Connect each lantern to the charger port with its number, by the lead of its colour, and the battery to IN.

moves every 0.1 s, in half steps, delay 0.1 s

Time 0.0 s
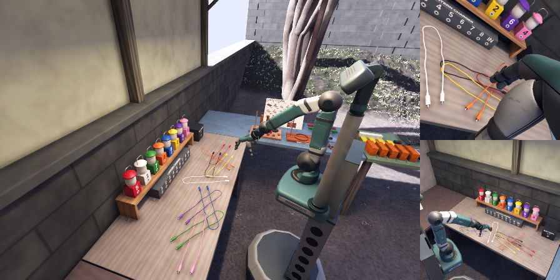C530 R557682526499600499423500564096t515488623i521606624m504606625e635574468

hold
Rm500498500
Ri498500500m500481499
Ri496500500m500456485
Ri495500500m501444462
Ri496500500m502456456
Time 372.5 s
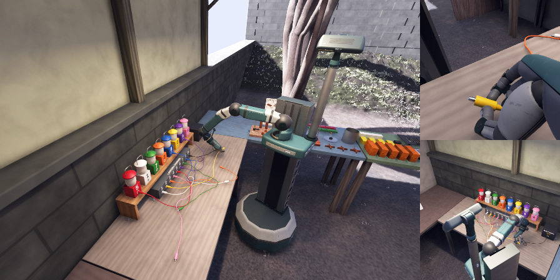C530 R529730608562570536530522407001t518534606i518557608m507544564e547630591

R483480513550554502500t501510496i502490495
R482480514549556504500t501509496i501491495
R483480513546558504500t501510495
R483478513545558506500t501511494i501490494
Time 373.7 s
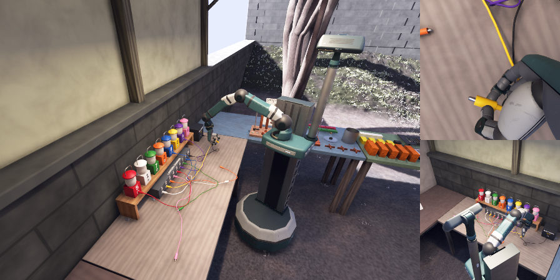C530 R519716614580559487440580494001t518535606i519557607m507545563e557607594

R485476511525568513500
R485478511522570514500
R487478511519570514500i501493497
R489478512518572516500t501507497i501492496
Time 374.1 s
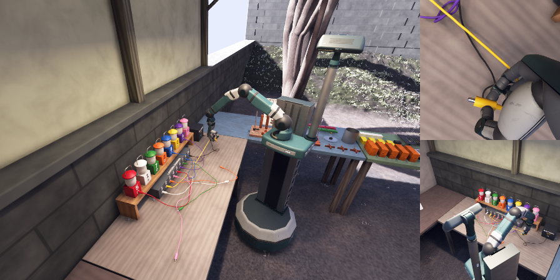C530 R515712615560570462442571539002t518534606i519557608m507545563e563598594

R488476513516572519500t501509496i501491495
R488476516515574521500t501511495i501490494
R489474519511576523500t502512494i501490494
R491472526508578523500t503514493i502489493
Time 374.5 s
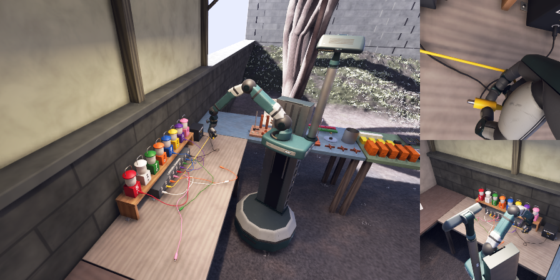C530 R510709614528581448461559571001t516533607i519555608m506545563e568589591

R493470530506580526500
R494470533503580530500t503515492
R495468531500580530500
R492472521498574530500
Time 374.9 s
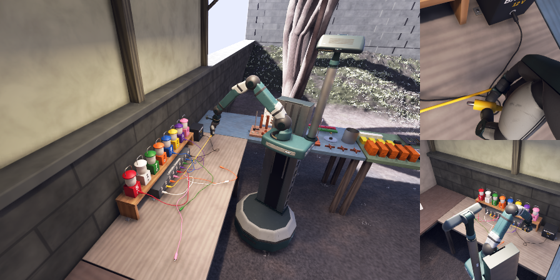C530 R505704618484584448494552585001t516533607i519555608m507545562e575582589

R487480508496564529500
R485484504496556526500
R490488503496540519500t502513494i502490494
R495492504496524512500t501509496i501493496
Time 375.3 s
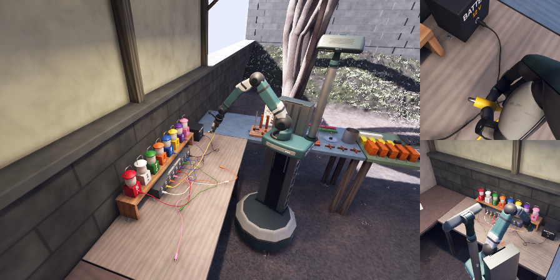C530 R501699620446575461521556580001t517534607i519555608m507545562e578579586

Rt501508497i501494497
hold
R502500501500500500500
hold
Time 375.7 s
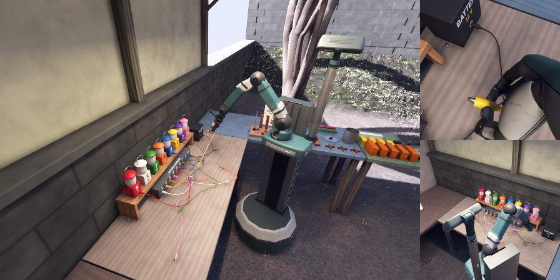C530 R501698620441573464524558578002t517534607i518556609m507545563e578579586

R500500503 B501500500
B507500500
B518500500
B532500501
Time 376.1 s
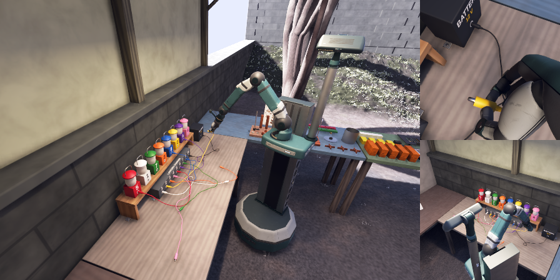C530 R499698619441572464524558578002t517534607i518556609m507545563e576579584

B544500502
B554500502
B560500502
B563500501
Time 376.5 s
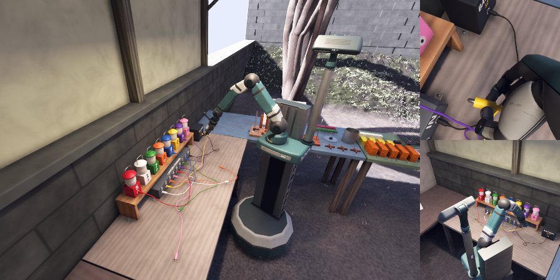C530 R484698602441573464524558578002t517534607i518556609m507545563e561579568

B564500501
B561500501
B555500500
B547500500
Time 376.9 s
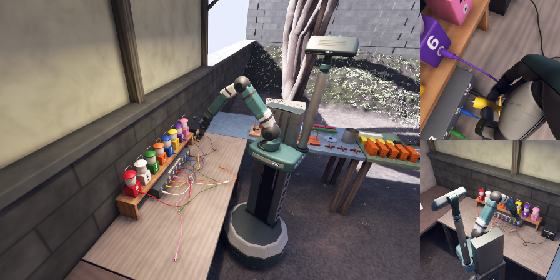C530 R467699582441573464524558578002t517534607i518556609m507545563e544579548

B537500500
B524500500
B511500500
hold
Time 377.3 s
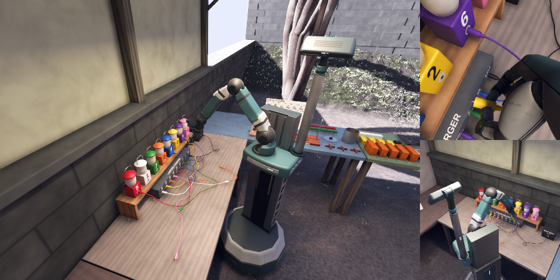C530 R459699573442573464524558578002t517534607i518556609m507545563e536579539

hold
hold
hold
hold
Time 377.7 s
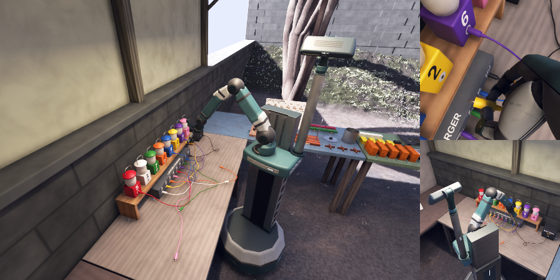C530 R459699574441573464524558578002t517534607i518556609m507545563e537579540

R498512503 B500500500
R491528509
R481548516500502500500
R473558520
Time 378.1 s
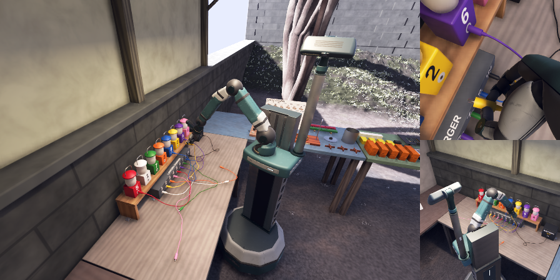C530 R457704576441573464525558578002t517534607i518556609m507545563e533583542

R467546518
R467526515i502492495
R476510512i502492496
R487502508
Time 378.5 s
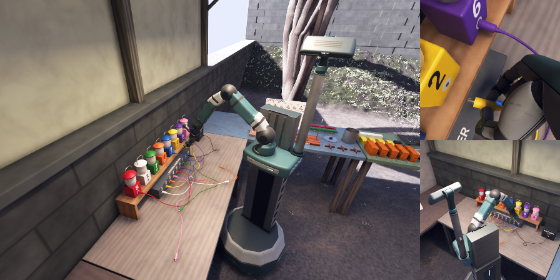C530 R451711579441573464525558578002t517534607i519556609m507545563e527590545

hold
hold
hold
R500500500
R497500500
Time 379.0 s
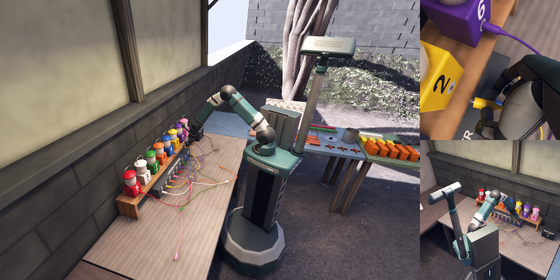C530 R450711579441573464525558578002t517534607i520556609m507545563e527590545

R490500503494508495500
R481500506487516491500
R474500508485520487500
R474500508485520487500
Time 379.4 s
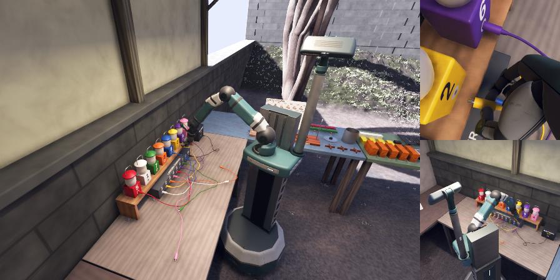C530 R447711580442573464535562570002t517534607i520556609m507545563e524593546

R481498506491512491500t502510496i501491495
R486500505t502511495i501490494
R489500505t502509496i501491495
R490500503t502507497i500493496
